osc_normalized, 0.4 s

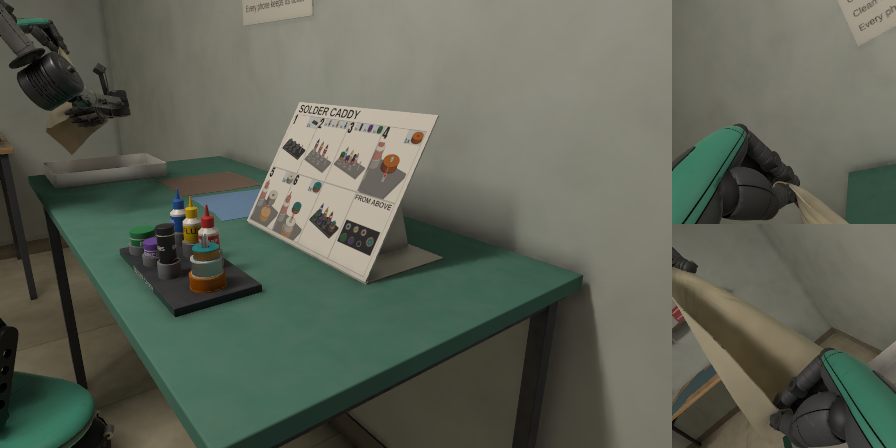R 455 -55 213, -24 94 -24, 97 25 1, 0, tips 15 41 125, 22 49 125, 5 47 126, -13 47 121, -27 49 110. L 506 -13 386, 50 -33 -80, -80 17 -57, 0, tips 15 -42 125, 22 -52 126, 4 -45 124, -12 -47 122, -27 -49 110. Base. Camera -794 -1180 334, 93 22 -30, 24 -97 0

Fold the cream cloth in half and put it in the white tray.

[0.000, 0.000, 0.000, 0.000, 0.000, 0.000, 1.00, 0.000, 0.000, 0.000, 0.000, 0.000, 0.000, 0.000, 0.000, 0.000, 0.000, 0.000, 0.000, 0.000, 0.000, 0.000, 0.000, 0.000, 0.000, 0.000, 0.000, 0.000, 1.00, 0.000, 0.000, 0.000, 0.000, 0.000, 0.000, 0.000, 0.000, 0.000, 0.000, 0.000, 0.000, 0.000, 0.000, 0.000, 0.000, 0.000, 0.000]
